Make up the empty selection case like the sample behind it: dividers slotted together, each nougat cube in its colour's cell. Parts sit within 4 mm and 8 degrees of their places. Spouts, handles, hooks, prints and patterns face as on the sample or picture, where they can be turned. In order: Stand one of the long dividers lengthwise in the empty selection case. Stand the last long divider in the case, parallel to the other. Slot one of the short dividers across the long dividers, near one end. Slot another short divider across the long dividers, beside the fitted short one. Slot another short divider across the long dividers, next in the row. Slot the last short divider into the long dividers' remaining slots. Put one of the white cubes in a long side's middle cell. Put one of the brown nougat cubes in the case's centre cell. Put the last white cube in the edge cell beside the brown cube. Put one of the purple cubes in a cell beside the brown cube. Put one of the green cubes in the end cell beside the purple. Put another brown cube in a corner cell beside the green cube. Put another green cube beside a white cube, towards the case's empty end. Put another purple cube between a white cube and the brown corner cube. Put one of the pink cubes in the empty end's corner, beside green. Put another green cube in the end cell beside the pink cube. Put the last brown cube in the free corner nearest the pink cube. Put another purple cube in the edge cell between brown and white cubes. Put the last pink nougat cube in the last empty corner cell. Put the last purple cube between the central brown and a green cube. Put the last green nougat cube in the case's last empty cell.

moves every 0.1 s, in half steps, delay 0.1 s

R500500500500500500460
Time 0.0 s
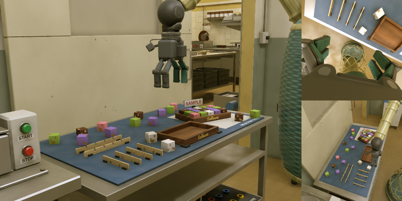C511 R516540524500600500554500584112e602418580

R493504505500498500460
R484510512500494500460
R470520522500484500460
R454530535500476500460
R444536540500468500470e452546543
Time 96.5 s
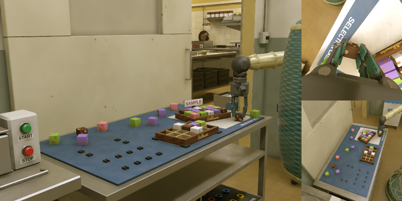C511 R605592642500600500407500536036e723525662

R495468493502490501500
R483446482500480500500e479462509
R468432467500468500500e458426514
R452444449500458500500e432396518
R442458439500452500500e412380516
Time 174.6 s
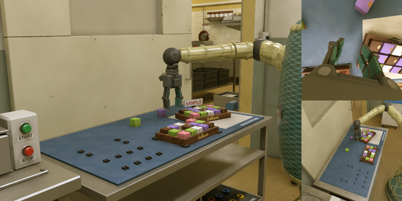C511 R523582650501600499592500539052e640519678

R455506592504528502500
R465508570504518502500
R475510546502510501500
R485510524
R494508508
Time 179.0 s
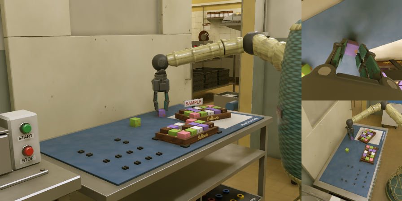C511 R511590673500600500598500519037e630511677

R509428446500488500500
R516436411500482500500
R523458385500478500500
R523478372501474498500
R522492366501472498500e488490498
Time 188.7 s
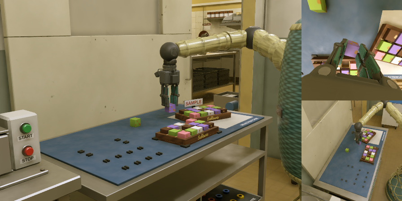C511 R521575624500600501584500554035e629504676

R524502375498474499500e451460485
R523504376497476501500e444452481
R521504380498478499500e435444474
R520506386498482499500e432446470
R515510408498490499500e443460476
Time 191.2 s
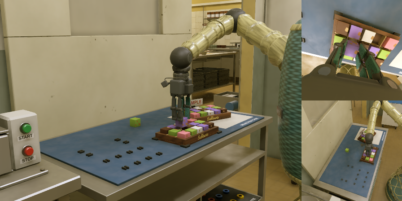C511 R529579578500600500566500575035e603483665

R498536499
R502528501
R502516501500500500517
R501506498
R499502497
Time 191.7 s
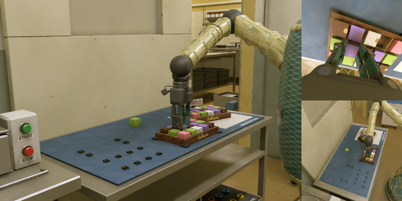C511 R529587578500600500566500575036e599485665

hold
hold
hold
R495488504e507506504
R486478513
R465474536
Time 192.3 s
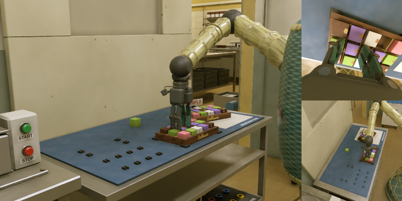C511 R528587578500600500566500575052e599485665

R440476556
R425484573e503508504
R417494583e494512503
R414498588e488510501
R412498589e480506496
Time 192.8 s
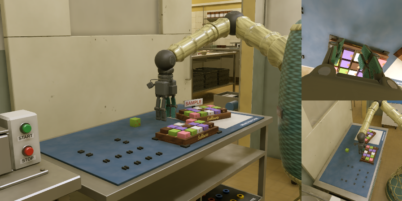C511 R512582595501600500566500575052e601487666

R413500587e472504492
R414500585e467502489
R418504581e465502488
R425506573e463506489
R444510554
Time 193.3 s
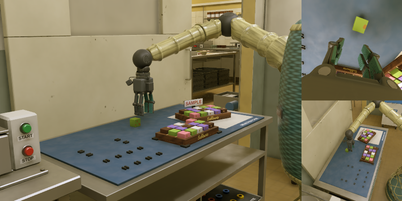C511 R488582618501600499566500575052e593488664

R462512537
R479510518
R491508504
hold
R498500499
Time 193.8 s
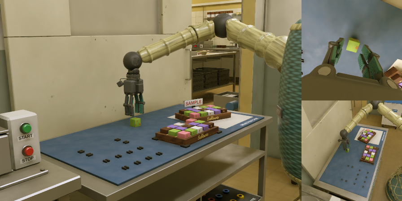C511 R479585627501600500566500575052e587489662

hold
hold
hold
R501514503
R502528505
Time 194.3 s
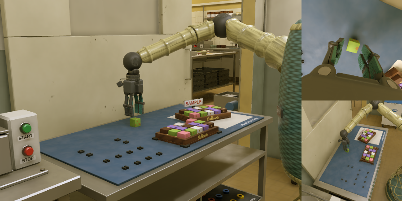C511 R478585627500600500566500575052e587489662

R502530505
R501524503
R501512498
hold
hold
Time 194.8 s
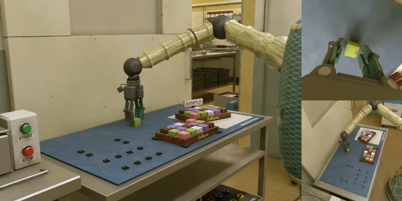C511 R479592628500600500566500575052e586491662

R500498500500502500483
hold
R501500498500500500500
R499500497
hold
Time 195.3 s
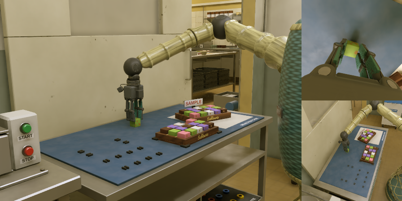C511 R479592628500600500567500574036e586491662

hold
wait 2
R502486496e507502504
R505468496e512498504
R522444489e530486507
R542430477e548480512
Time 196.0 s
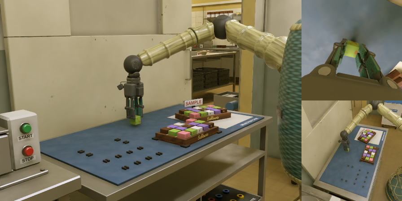C511 R479587628500600500567500574036e587491663

R572436464e567486520
R595456453e579500526
R607478448e581512527
R611492446e578526528
R613498442e576534527
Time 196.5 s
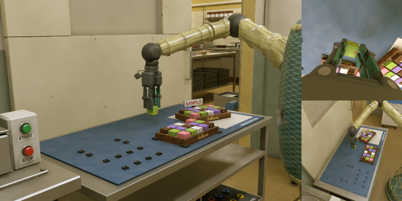C511 R502575617499600500567500574036e606489668

R612502444499498497500e573542525
R607504448
R597508454
R573510464
R550514475
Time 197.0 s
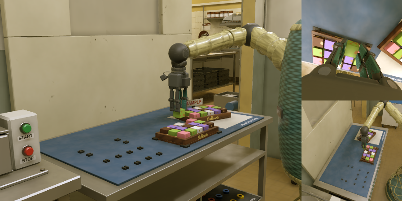C511 R531576604499600501566500575036e625501675

R525512486
R510510494
hold
hold
hold
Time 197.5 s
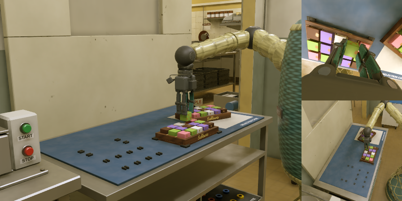C511 R535578602500600500566500575036e629504676

R501500498
R499500497
hold
hold
R501498498
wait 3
R501510498500502500500
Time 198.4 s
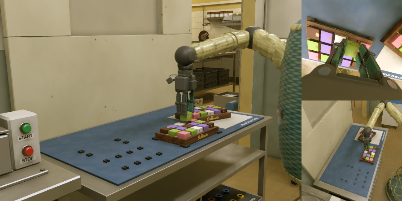C511 R535578602500600500566500575036e628504676

R503522499500504500500
R503532499500504500500
R502536501
R502528501
R501516498500500500516
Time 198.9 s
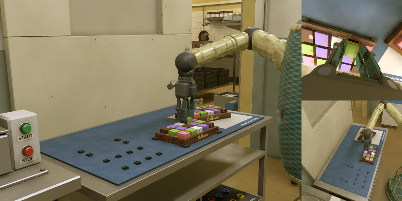C511 R536586602500600500568500573036e628505676

R501510498
hold
hold
R498498499
hold
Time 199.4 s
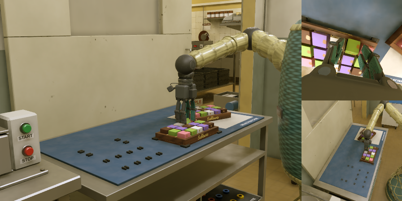C511 R536587602500600500568500573052e627506676

hold
hold
R497496501
R493496505500498500494
R488496510
R487498511500498500500
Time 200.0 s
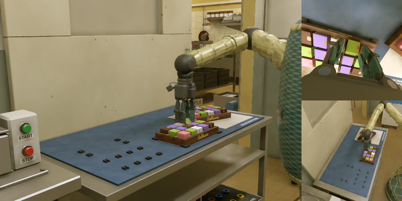C511 R535587602500600500568500574048e627505676

R492500511
R494502508
hold
R498500499502498501500
R501500498502498501488
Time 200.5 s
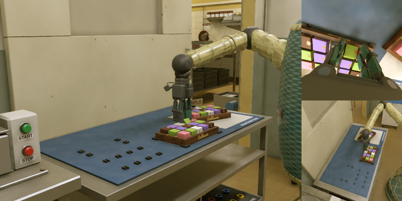C511 R533587605500600500567500574046e626505676

R501500498
hold
hold
hold
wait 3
R499496497e501510503
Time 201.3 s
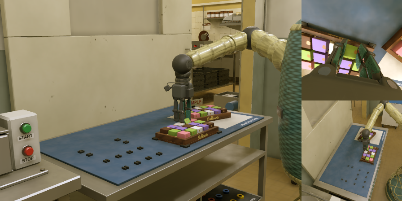C511 R533587605500600501566499575036e626505676

R499490497e504506502
R500484500
R499478502
R499474502
R497476501
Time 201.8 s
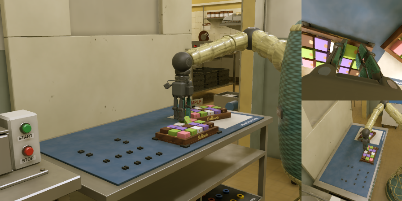C511 R533584605500600501566500575036e627505676

R497480501
R497486501
hold
hold
hold
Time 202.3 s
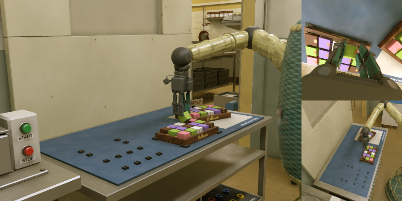C511 R532580606500600501566500575036e628504676

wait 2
R494496503503500504500
R485492510505500507500
R477490517513500514500
R472492523520500522500
R471494525524500527500
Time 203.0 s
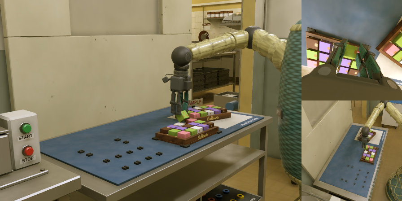C511 R529579608494600505566500575036e628504676

R472498526527500530500
R472502523529500531500
R472506523527500530500
R473518522527500530500
R477532522524500527500e487516502
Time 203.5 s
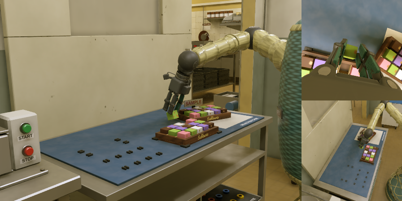C511 R521579615468590528566500575036e629505676

R488542514517500518500
R494544506510500512500
R497534501
R501520498502500501516
R503510499
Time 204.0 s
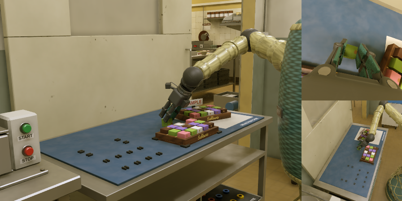C511 R517589619455580540567500575036e625507676

R499502497
hold
hold
hold
hold
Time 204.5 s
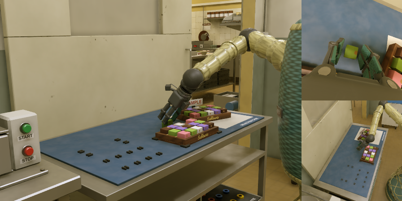C511 R517590618455580540567500575052e624507676

hold
R500498500492500494500
R500498500485500485500
R497498501480500478500
R496500500477500472500
R496498503475500471500
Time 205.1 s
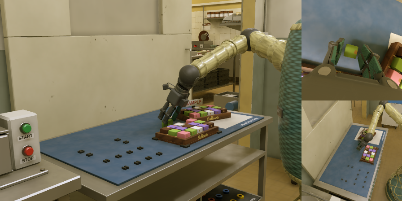C511 R517590619464587532567500575052e625506676

R496496503474500472500
R496498503474500472500
R496500503474500472500
R497500501477500474500
R497498501480500478500
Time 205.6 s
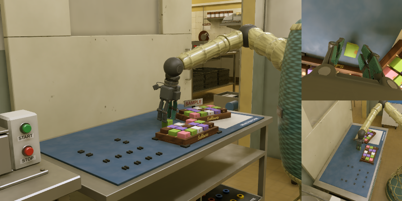C511 R516590619489599509567500575052e621502675

R496498498489500487500
R500500500
R501500498
R501500498500500500500e504506502
Re499510502
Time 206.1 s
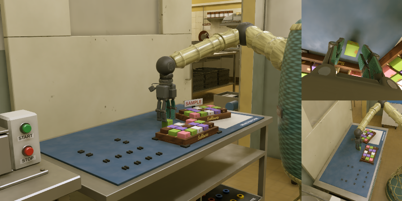C511 R516590620500600500567500575052e618499674

hold
hold
R500498500
R500500500500500500494
R503504499500498500500
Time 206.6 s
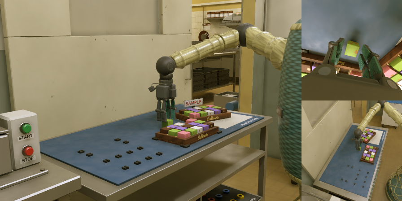C511 R515590620500600500566500575052e618501674

R504508497500496500488
R502508496
hold
R501504498500500500497
R499504497
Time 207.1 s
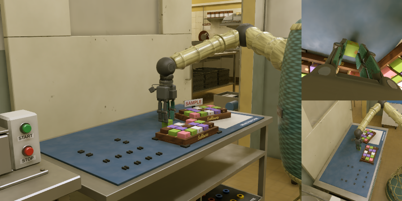C511 R516591620500600500565500576037e618501674

R499502497500500500496
R499502497500500500510
hold
hold
R501500498
